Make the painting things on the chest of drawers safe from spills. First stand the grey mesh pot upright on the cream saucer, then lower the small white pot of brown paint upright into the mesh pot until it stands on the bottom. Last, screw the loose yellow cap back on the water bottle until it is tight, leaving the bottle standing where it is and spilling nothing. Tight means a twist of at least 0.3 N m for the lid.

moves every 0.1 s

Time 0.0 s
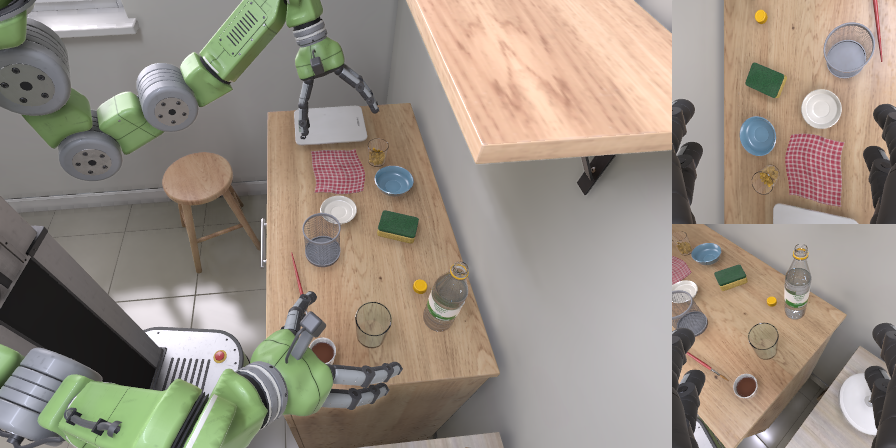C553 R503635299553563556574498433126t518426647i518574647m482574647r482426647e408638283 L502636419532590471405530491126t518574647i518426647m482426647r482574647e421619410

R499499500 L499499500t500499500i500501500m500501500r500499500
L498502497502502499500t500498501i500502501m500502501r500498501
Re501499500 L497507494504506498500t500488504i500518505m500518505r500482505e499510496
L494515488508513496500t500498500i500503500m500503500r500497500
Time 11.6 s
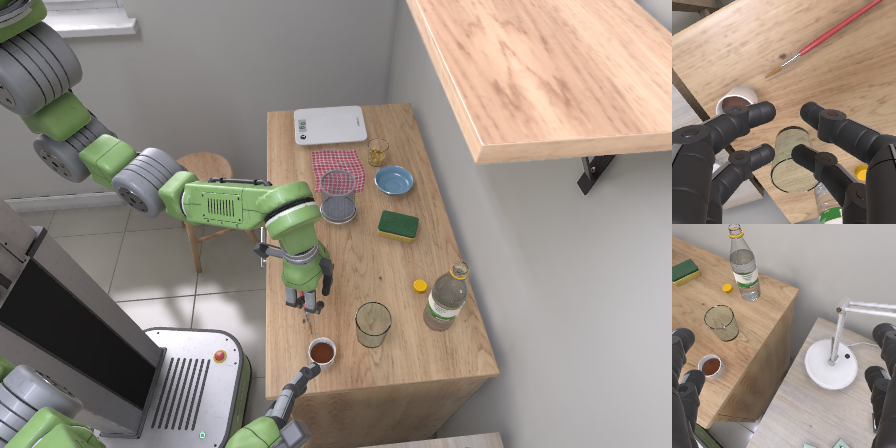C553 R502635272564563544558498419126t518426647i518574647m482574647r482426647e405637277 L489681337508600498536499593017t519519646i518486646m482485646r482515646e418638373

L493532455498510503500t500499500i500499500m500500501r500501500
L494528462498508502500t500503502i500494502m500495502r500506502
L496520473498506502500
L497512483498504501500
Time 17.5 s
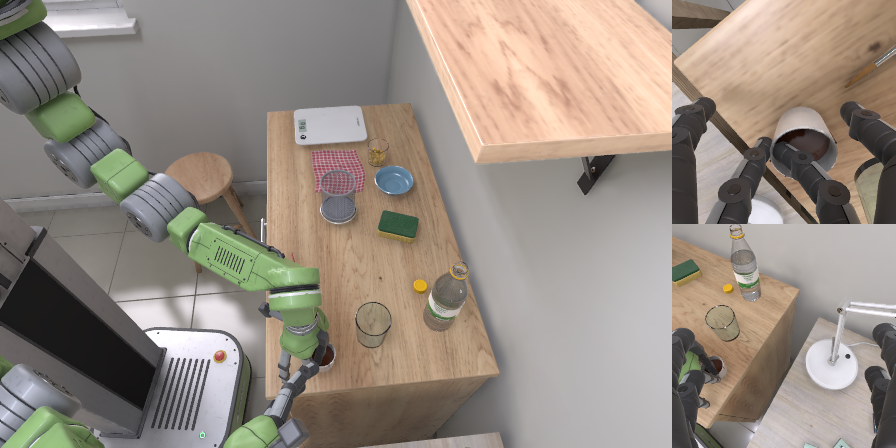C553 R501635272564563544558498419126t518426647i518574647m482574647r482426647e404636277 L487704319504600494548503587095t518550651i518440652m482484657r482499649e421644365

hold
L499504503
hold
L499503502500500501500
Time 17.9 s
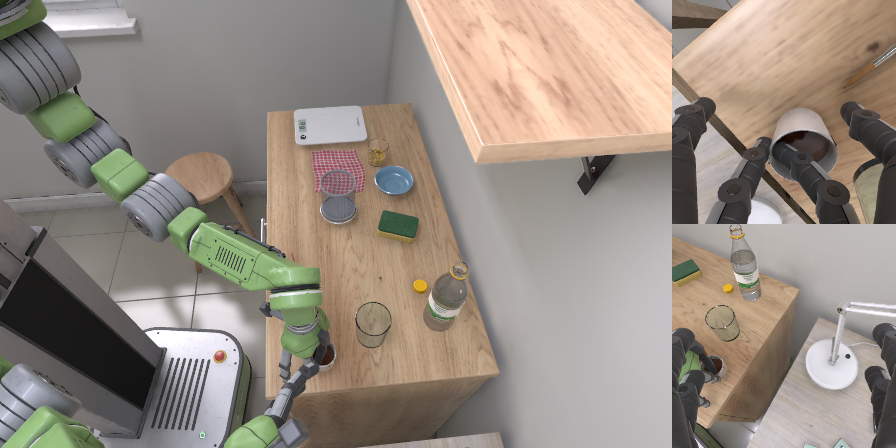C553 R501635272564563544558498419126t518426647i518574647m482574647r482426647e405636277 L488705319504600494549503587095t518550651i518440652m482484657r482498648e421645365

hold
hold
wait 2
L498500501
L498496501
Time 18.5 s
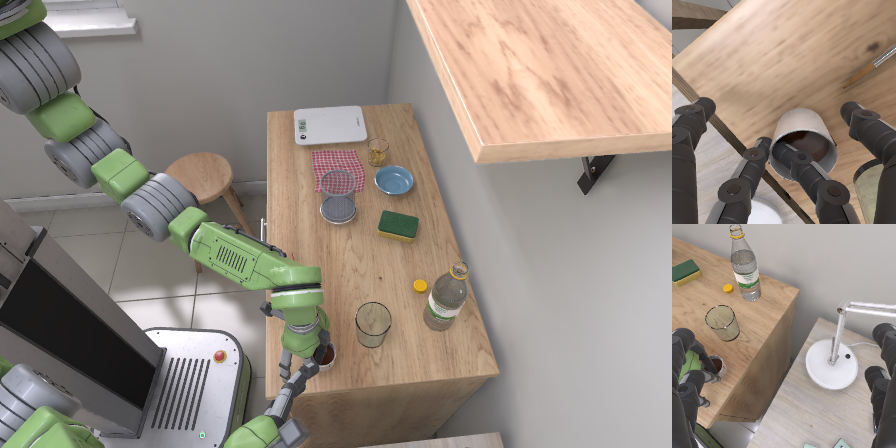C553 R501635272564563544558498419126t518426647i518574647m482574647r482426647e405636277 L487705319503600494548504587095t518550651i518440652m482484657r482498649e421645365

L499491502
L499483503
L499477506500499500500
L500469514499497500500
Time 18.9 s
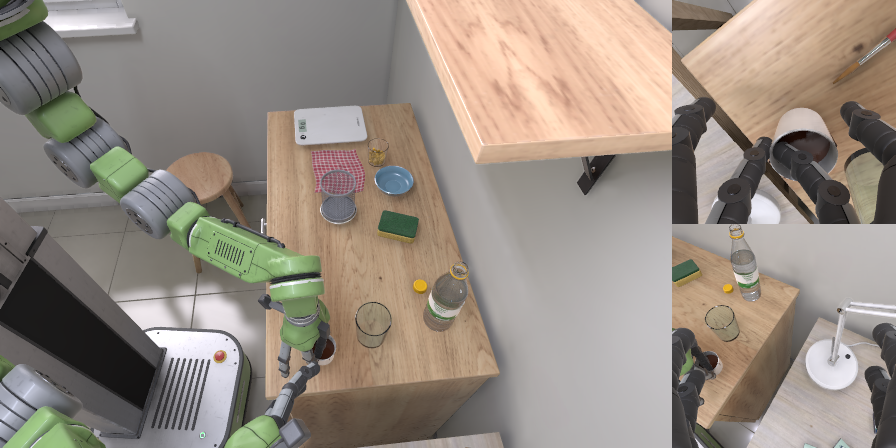C553 R501635272564563544558498419126t518426647i518574647m482574647r482426647e404636277 L487698321503600494548504588095t518550651i518440652m482484657r482499649e421643366

L501463522499495500500
L502456530499494500500
L503453536499493501500
L504450540499492501500
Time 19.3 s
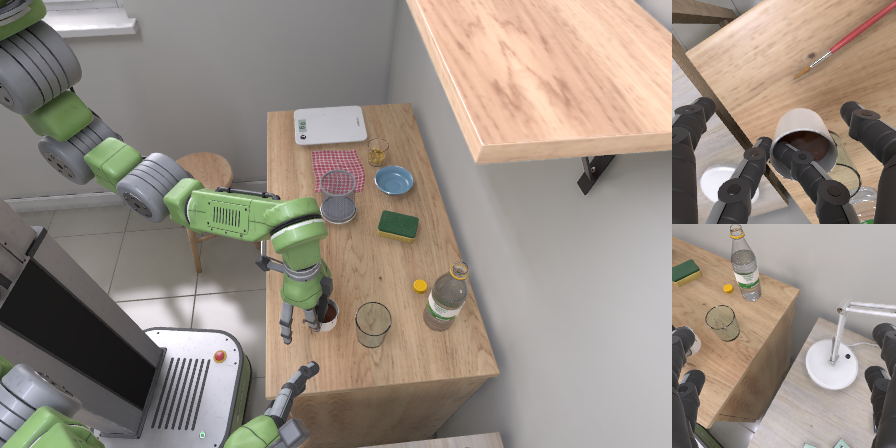C553 R501635272564563544558498419126t518426647i518574647m482574647r482426647e404636277 L489680333503600492539506592095t518550651i518440652m482484657r482499649e420638371

L504451541499491501500
L504457544499491501500
L504465548499490501500
L504476553499489502500
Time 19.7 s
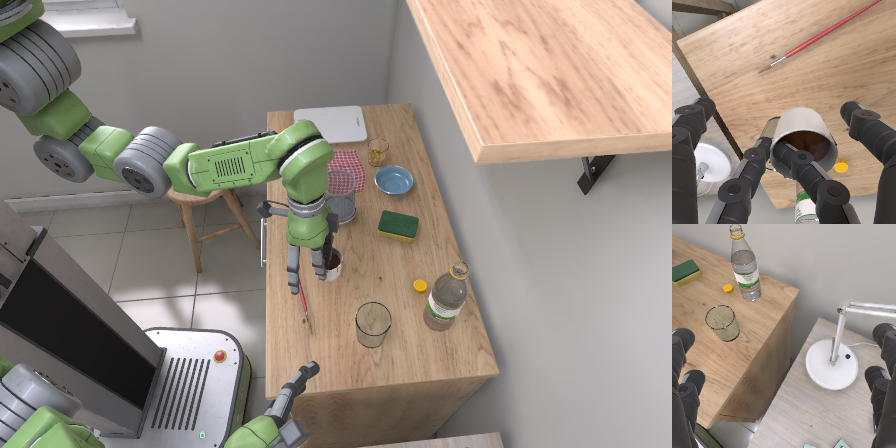C553 R501635272564563544558498419126t518426647i518574647m482574647r482426647e404636277 L491663351504599490527508596095t518550651i518440652m482484657r482499649e420629378

L505486558498488502500
L506494562498487502500
L506499564498486502500
L505502564498486501500
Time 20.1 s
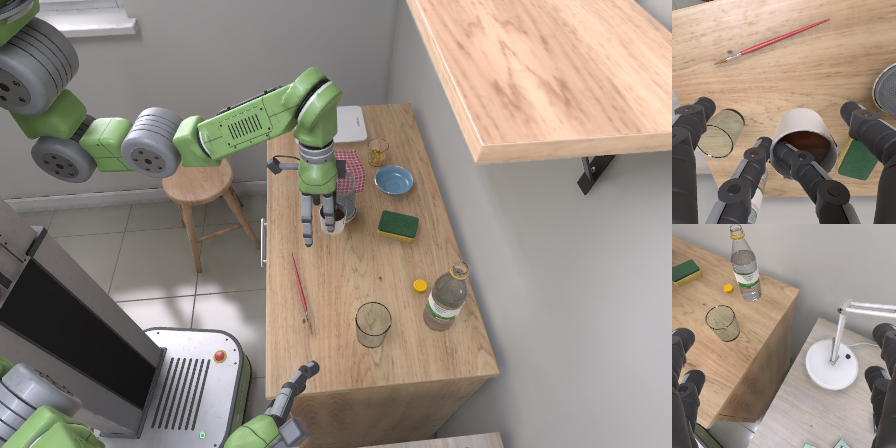C553 R501635272564563544558498419126t518426647i518574647m482574647r482426647e404636277 L494661373503599487510512599095t518550651i518440652m482484657r482499649e420627388

L505505563498487501500
L505508562499487502500
L505510561499487502500e509500523
L505512555499488502500e509501522
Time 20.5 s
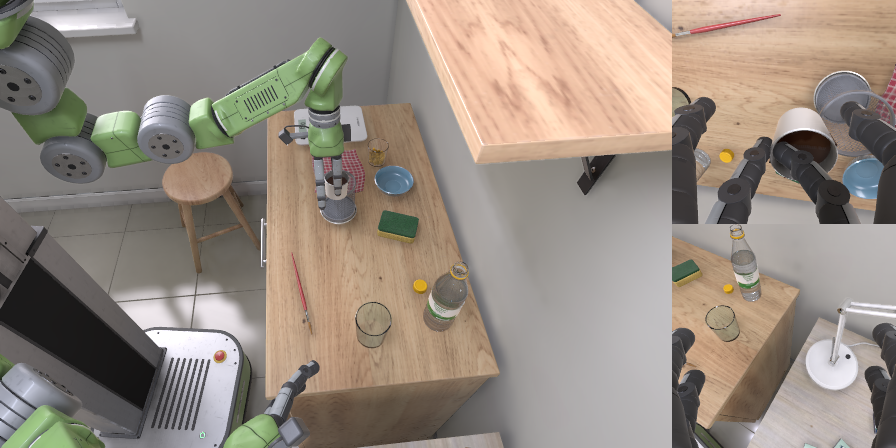C553 R501635272564563544558498419126t518426647i518574647m482574647r482426647e404636277 L497665402503599484489516598095t518550651i518440652m482484657r482499649e422627398

L504511547499490501500e508501519
L502508533499493500500
L501504521500496500500
L500501510
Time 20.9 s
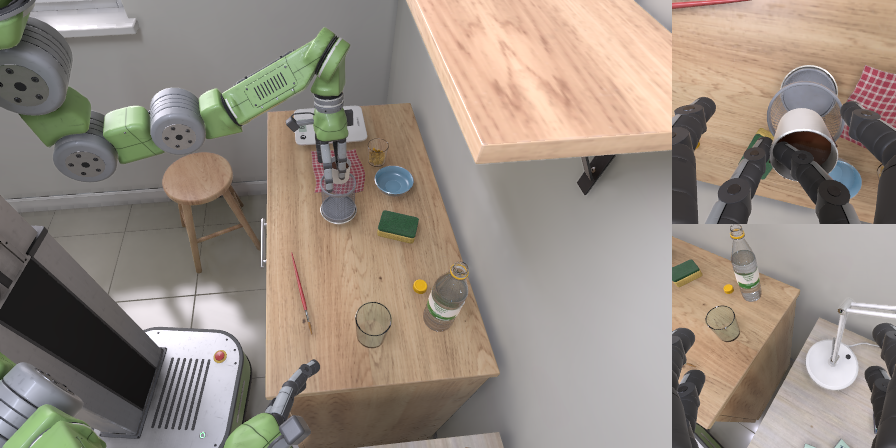C553 R501635273564563544558498419126t518426647i518574647m482574647r482426647e405637277 L498669415503599483480517597095t518550651i518440652m482484657r482499649e425628404

hold
hold
hold
hold
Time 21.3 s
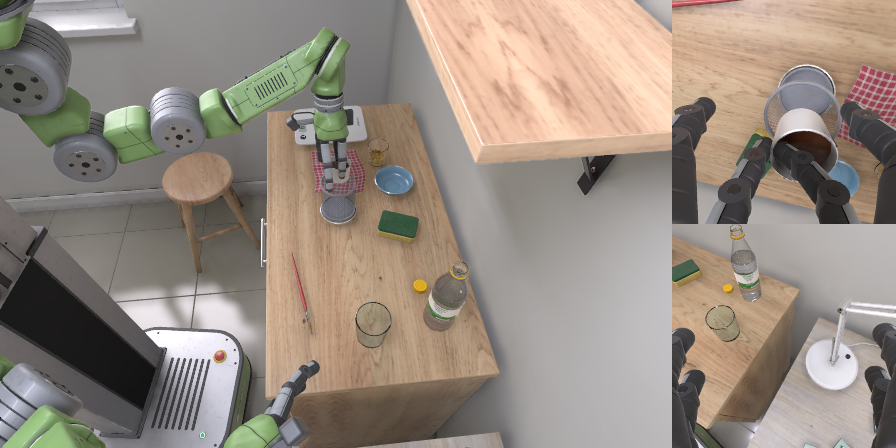C553 R501635272564563544558498419126t518426647i518574647m482574647r482426647e405637277 L498669415503599484480517597095t518550651i518440652m482484657r482499649e425628405

hold
L498499499
hold
hold
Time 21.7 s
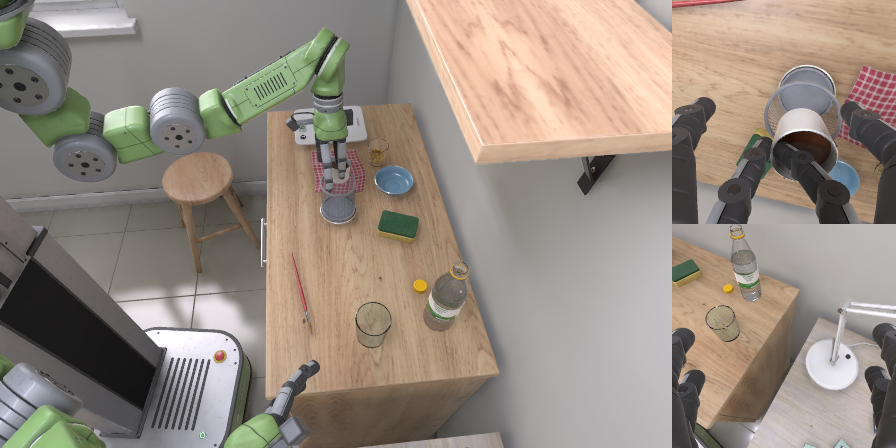C553 R501635273564563544558498419126t518426647i518574647m482574647r482426647e405637277 L498669414503599484480517597095t518550651i518440652m482484657r482499649e425628404

L499499499
hold
hold
L499502500
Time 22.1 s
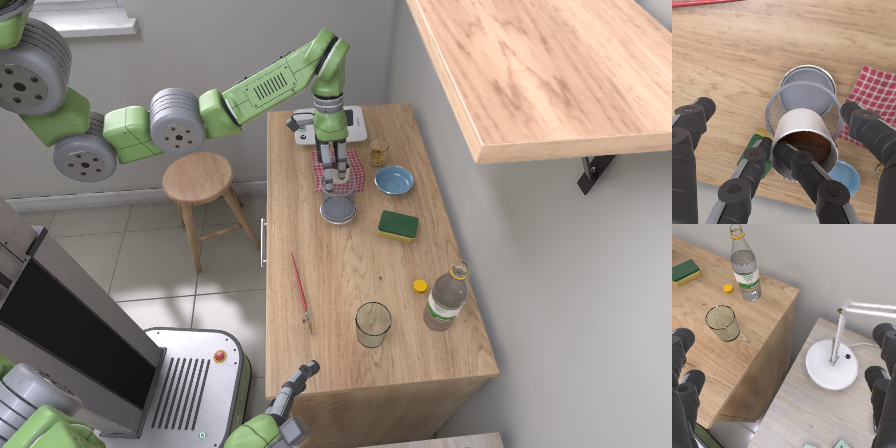C553 R501635273564563544558498419126t518426647i518574647m482574647r482426647e405637277 L498669414503599484480517597095t518550651i518440652m482484657r482499649e425628404

L499507500501499500500
L498516500
L498523500
L498527500
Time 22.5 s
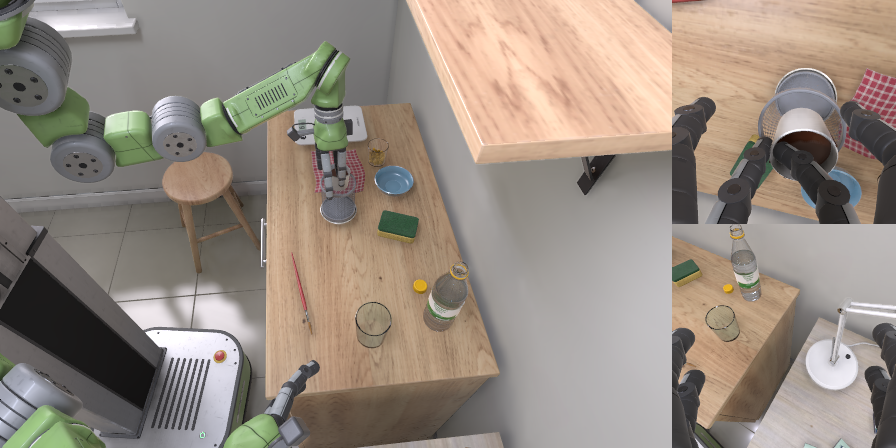C553 R501635273564563544558498419126t518426647i518574647m482574647r482426647e405637277 L498676414503599485479516597095t518550651i518440652m482484657r482499649e424632404

L499528501
L499528501
L499527500
L498523500
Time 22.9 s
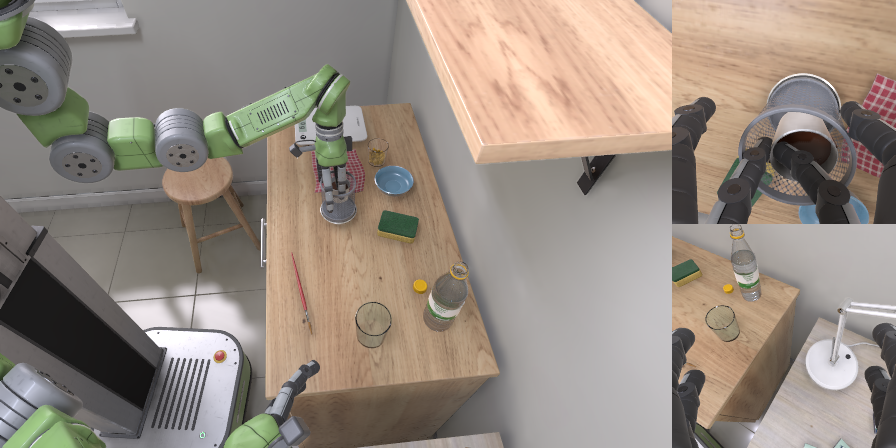C553 R501635273564563544558498419126t518426647i518574647m482574647r482426647e405637277 L498688415503599485479516597095t518550651i518440652m482484657r482499649e423639404

L498520501
L499515501
L499512500
L499510500
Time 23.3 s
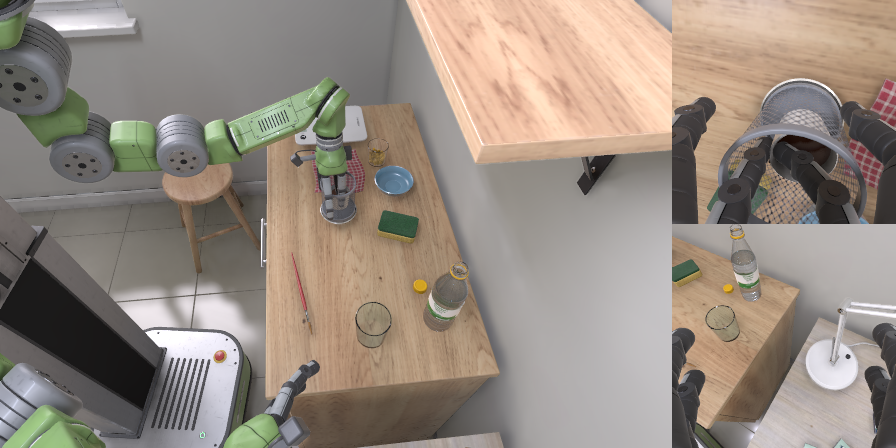C553 R501635273564563544558498419126t518426647i518574647m482574647r482426647e405637277 L498695415503599485479516597095t518550651i518440652m482484657r482499649e423643404

L499510500
L499507500
L499504500
hold
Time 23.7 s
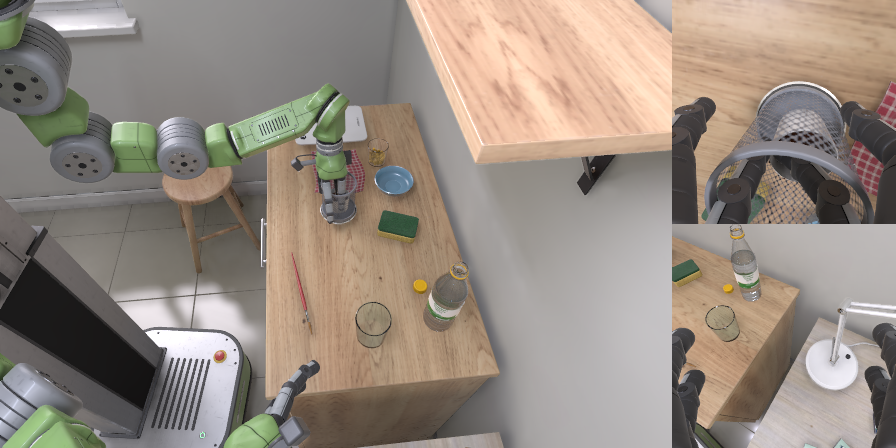C553 R501635273564563544558498419126t518426647i518574647m482574647r482426647e405637277 L498698415503599485479516597095t518550651i518440652m482484657r482499649e422644404

hold
hold
L499500500t500502500i500499500m500505499r500497499
hold
L498501500t500502500
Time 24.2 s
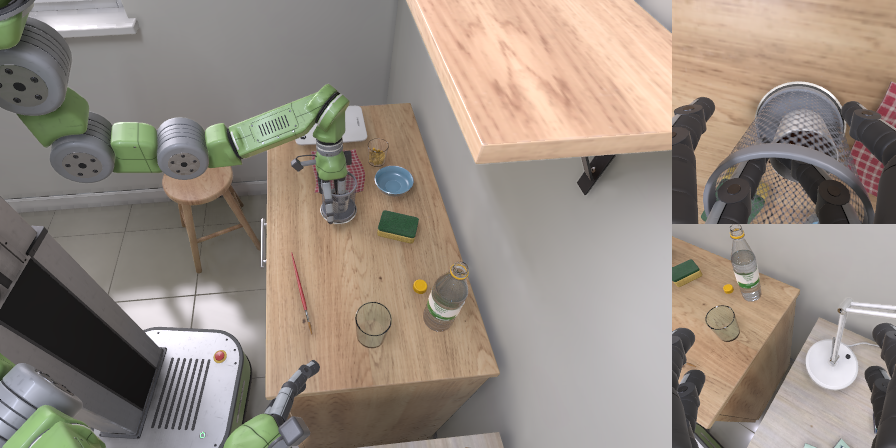C553 R501635273564563544558498419126t518426647i518574647m482574647r482426647e405637277 L498698415503599485479516597097t518552651i518439652m482484657r482499649e422645404

Lt500502500i500499500r500496498
Lt500502500
Lt500502500m500503499r500498499
hold
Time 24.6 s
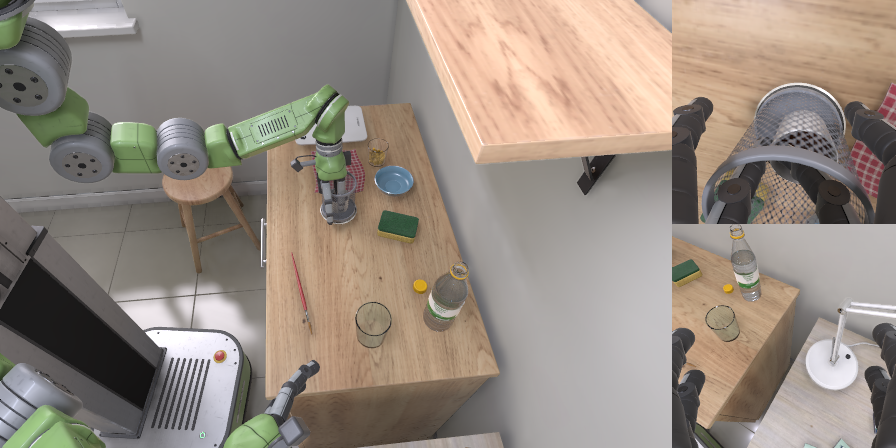C553 R501635273564563544558498419126t518426647i518574647m482574647r482426647e405637277 L498698415503599485479516597100t518554651i518438652m482484657r482499649e422645404

hold
Lt500502500i500499500m500499500r500501500
hold
Lt500502500r500502501
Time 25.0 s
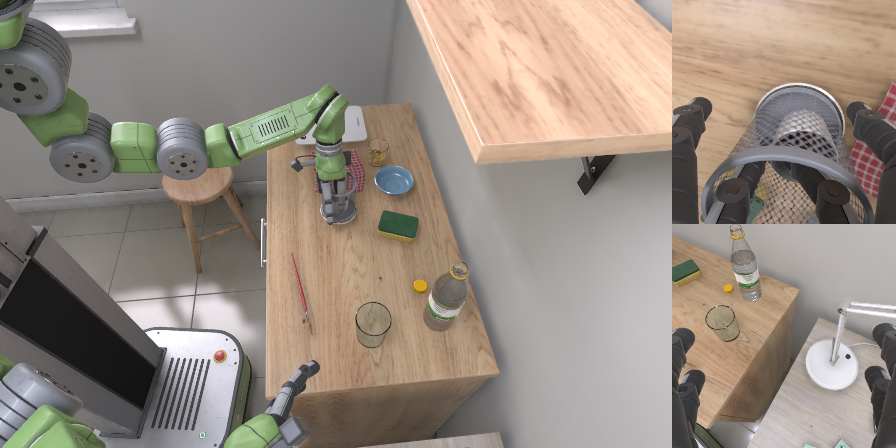C553 R501635273564563544558498419126t518426647i518574647m482574647r482426647e405637277 L498698415503599485479516597103t518555651i518437652m482484657r482499649e422645404

Lt500502500i500499500
Lt500502500
Lr500502501
Li500499500
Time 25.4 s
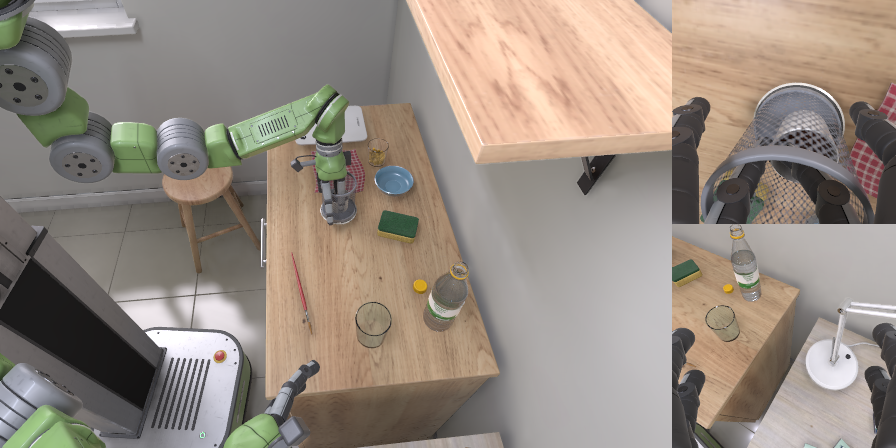C553 R501635273564563544558498419126t518426647i518574647m482574647r482426647e405637277 L498698415503599485479516597106t518557651i518436652m482484656r482500650e422645404

Lr500502501
Lr500502501
Li500499500
Lr500502501
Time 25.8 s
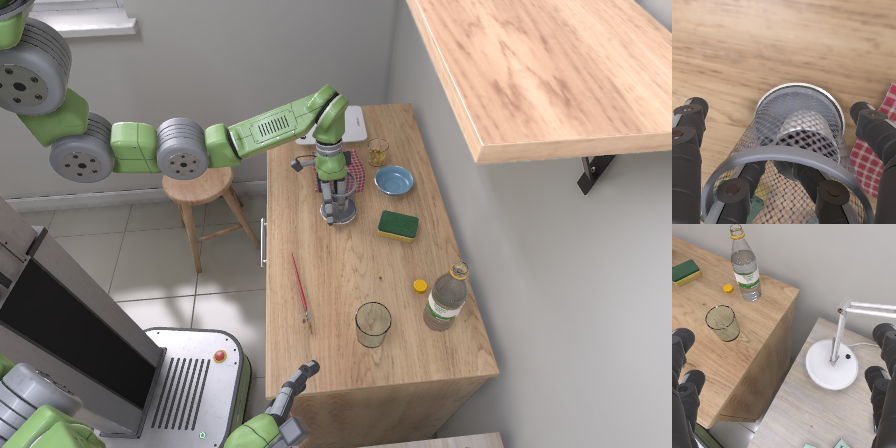C553 R501635273564563544558498419126t518426647i518574647m482574647r482426647e405637277 L498698415503599485479516597109t518558651i518433651m482485656r482502651e422645404

hold
hold
L499498500
L499495500
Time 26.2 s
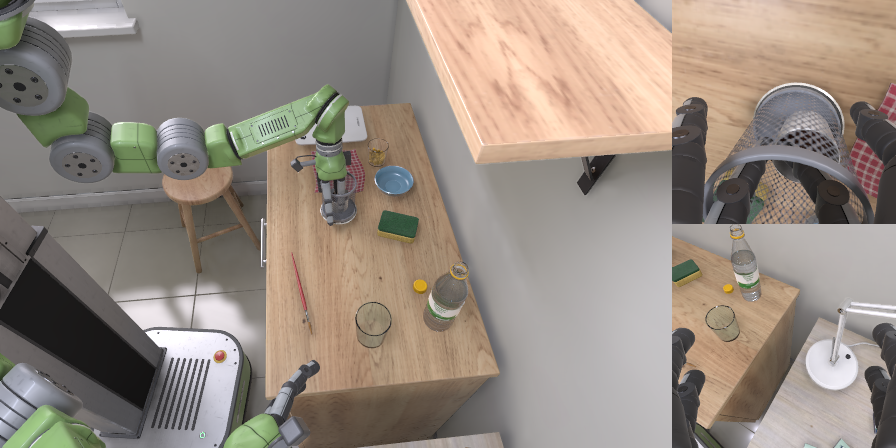C553 R501635273564563544558498419126t518426647i518574647m482574647r482426647e405637277 L498698415503599485479516597109t518558651i518433651m482485656r482502651e422645404

L499490500
L499486500i500499500r500502501
L499481500t500501500
L499476500r500502501
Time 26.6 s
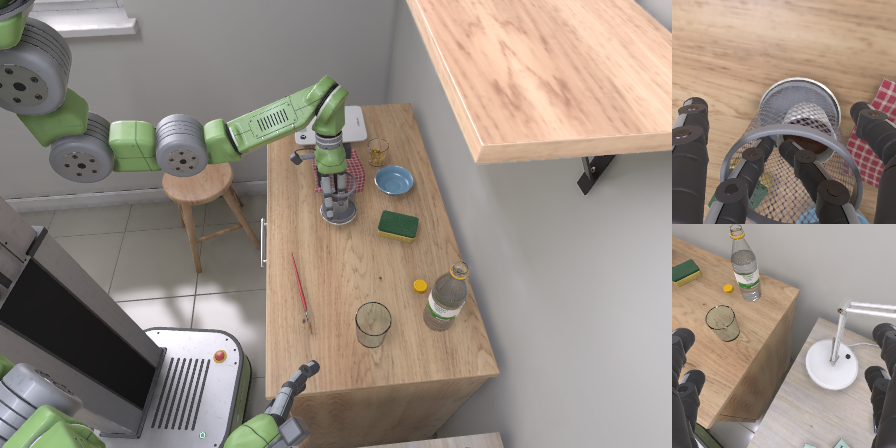C553 R501635273564563544558498419126t518426647i518574647m482574647r482426647e405637277 L498691415503599485479516597108t518558651i518434652m482484656r482504652e422643404

L499476500r500502501
L499486500i500499500r500502501
Lr500502501
Lr500502501
L499498500r500502501
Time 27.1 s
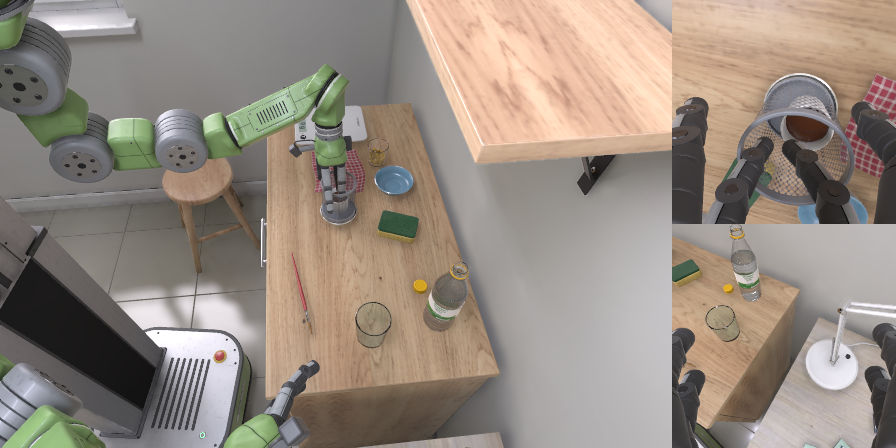C553 R501635273564563544558498419126t518426647i518574647m482574647r482426647e405637277 L498687415503599485479516597109t518559651i518434652m482484656r482507653e423640404

L499494500r500502501
L499489500i500499500r500502501
L499481500r500502501
L498475500r500502501
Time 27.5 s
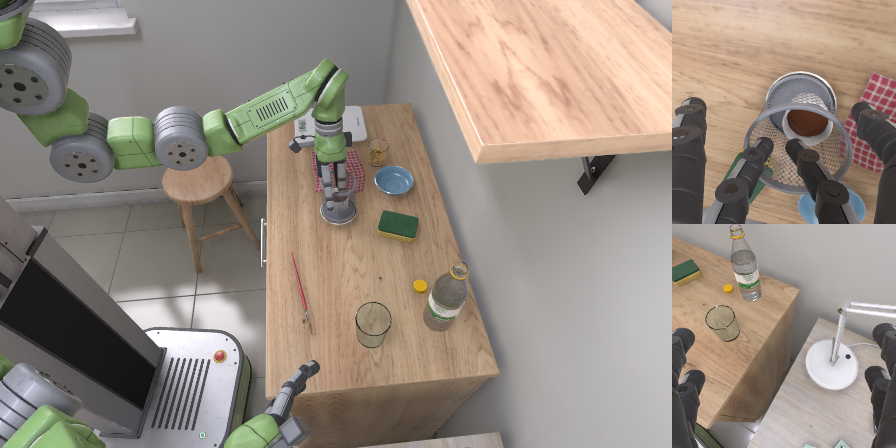C553 R501635273564563544558498419126t518426647i518574647m482574647r482426647e405637277 L498683415503599485479516597110t518559651i518433651m482484656r482510655e423638404

L499472500i500499500r500502501
L499474500i500499500r500502500
L499480500r500502500
L499488500i500499500
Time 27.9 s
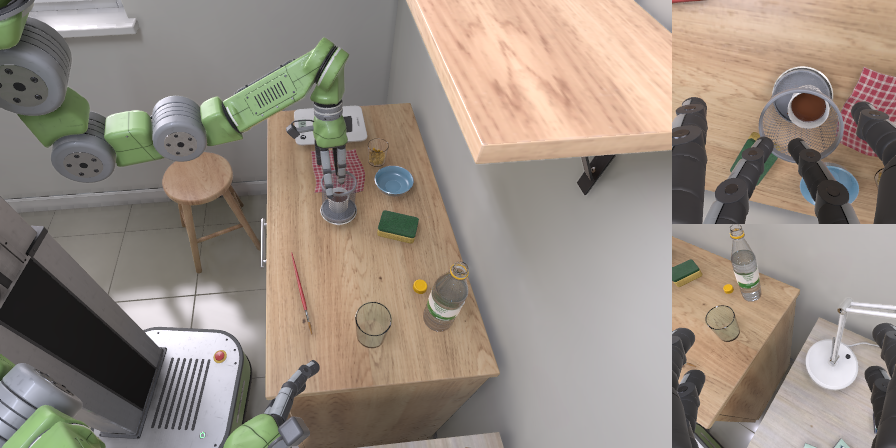C553 R501635273564563544558498419126t518426647i518574647m482574647r482426647e405637277 L498673415503599485479516597110t518559651i518433651m482484656r482511655e424632404

L499494500501500500500r500502500
Li500499500r500502500
Li500499500
Li500499500r500502500
